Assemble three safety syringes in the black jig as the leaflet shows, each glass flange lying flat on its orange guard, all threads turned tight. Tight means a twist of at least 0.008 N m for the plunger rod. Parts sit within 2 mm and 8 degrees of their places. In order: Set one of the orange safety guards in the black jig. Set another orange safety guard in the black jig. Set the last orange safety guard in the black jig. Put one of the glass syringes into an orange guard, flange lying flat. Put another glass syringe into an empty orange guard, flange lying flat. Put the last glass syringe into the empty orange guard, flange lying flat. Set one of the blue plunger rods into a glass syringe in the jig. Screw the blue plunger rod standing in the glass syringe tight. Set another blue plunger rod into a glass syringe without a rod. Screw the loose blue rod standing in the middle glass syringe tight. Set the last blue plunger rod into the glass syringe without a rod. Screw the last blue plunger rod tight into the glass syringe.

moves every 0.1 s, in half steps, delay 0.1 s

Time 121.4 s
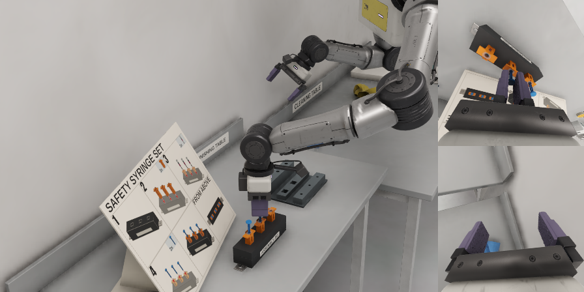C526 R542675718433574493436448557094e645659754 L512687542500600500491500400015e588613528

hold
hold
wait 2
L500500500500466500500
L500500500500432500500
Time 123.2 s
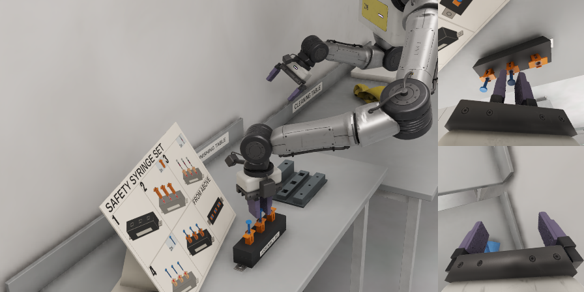C526 R542675718433574493436448557094e646659754 L512687542500600500584499554019e590620531

L500500500500392500500
L500500500500394500500
L500500500500392500500
L500500500500392500500e505522511
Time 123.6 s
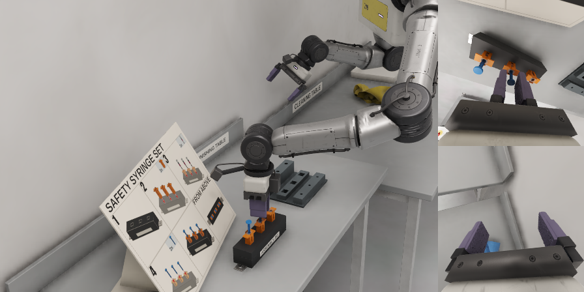C526 R542675718433574493436448557094e646659754 L512687542500600501529499596019e591623532

L500500500500394500500
L501502501500394500500
L500500500500392500500
L500500500500392500500
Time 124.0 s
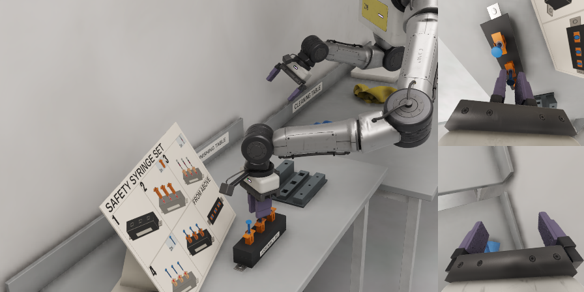C526 R542675718433574493436448557094e646659754 L512687542500600500443499582019e593627534

L500500500499394499500
L500500500499394499500
L499500499500392500500
L500500500500396500500e505528520
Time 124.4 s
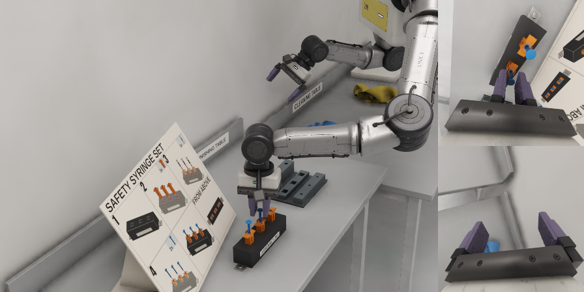C526 R542675718433574493436448557094e646659754 L512687542500600500401500516019e593631537

L500500500500406500500
L500500503500422500491
L500500500500454500500
L500500500500480500500
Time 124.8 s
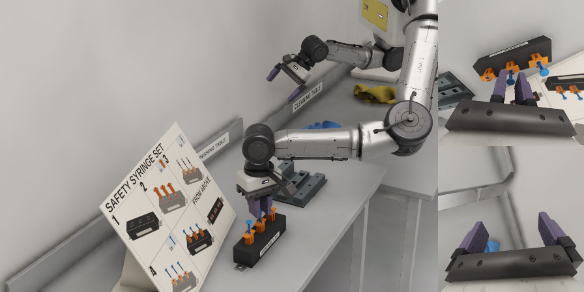C526 R542675718433574493436448557094e645659754 L512687542500600500414500449019e594636541

hold
hold
hold
L500500500500502500496
hold
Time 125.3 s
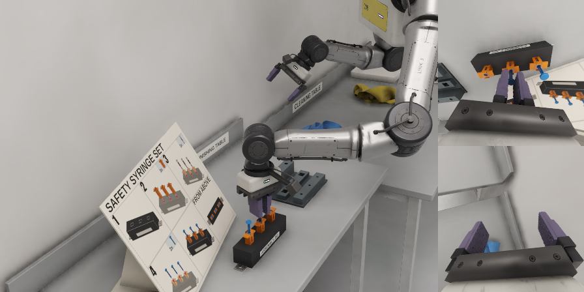C526 R542675718433574493436448557094e645659754 L512687542500600500419500442013e594637541

L500500500500500500500
hold
L500500500500506500500
L500500500500534500500
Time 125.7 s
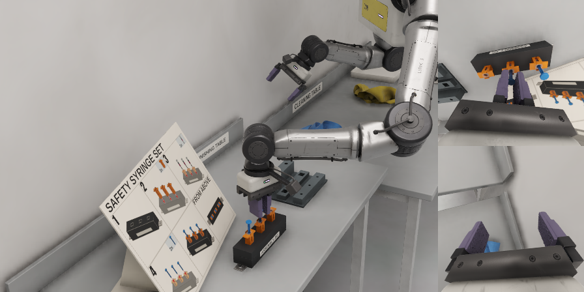C526 R542675718433574493436448557094e645659754 L512687542500600500418500442013e594637541

L500500500500564500500
L500500500500588500500
L500500500500602500500
L500500500500606500500
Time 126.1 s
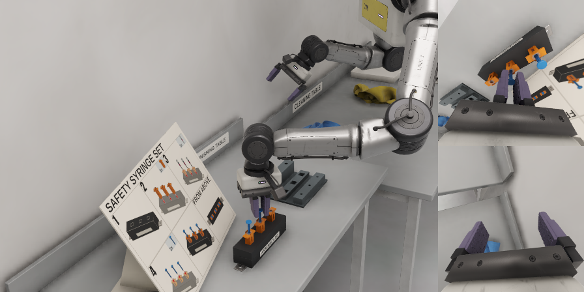C526 R542675718433574493436448557094e645659754 L512687542500600500400500490013e594634539

L500500500500606500500
L500500500500608500500
L500500500500608500500
L500500500500606500500
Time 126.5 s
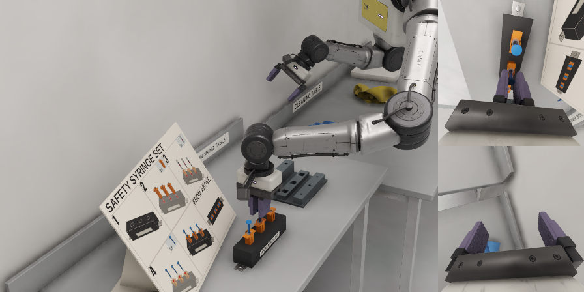C526 R542675718433574493436448557094e645659754 L512687542500600500424500565013e593629535

L500500500500606500500
L500500500500608500500
L500500500500608500500
L500500500500606500500
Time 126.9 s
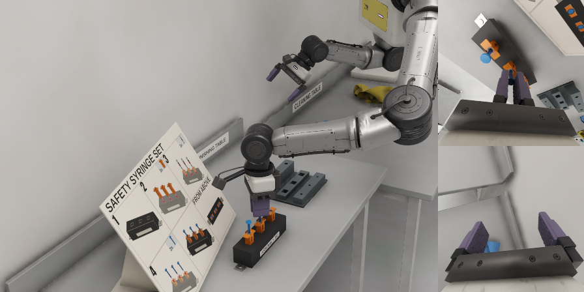C526 R542675718433574493436448557094e645659754 L512687542500600500494500600013e592624533

L500500500501608499500
L500500500501608499500
L499500499500606500500
L500502500500606500500e499494499
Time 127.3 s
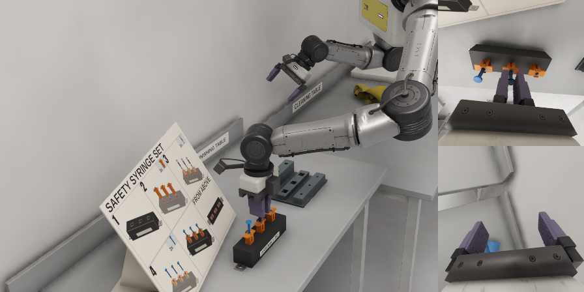C526 R542675718433574493436448557094e645659754 L512687542500600500567500574013e591621531

L500500500500608500500
L500500500500608500500
L500500500500606500500
L500500500500608500500
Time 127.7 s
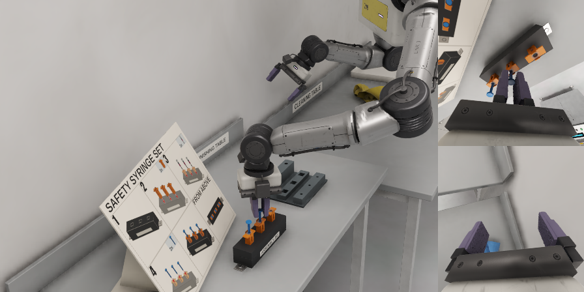C526 R542675718433574493436448557094e646659754 L512688542500600500600500503013e590619530

L500500500500608500500
L500500500500608500500
L500500500501608499500
L500500500501608499500
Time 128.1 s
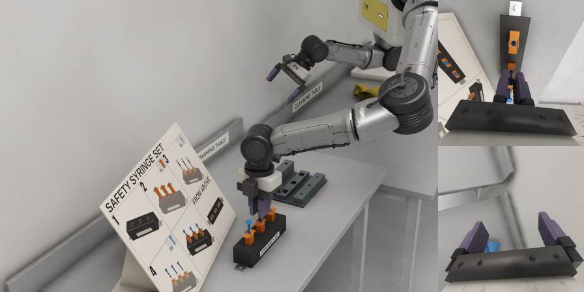C526 R542675718433574493436448557094e646659754 L512688542500600500571500430013e589616529

L500500500500604500500
L499500501500594500500
L500500500500578500500
L500500500500548500500
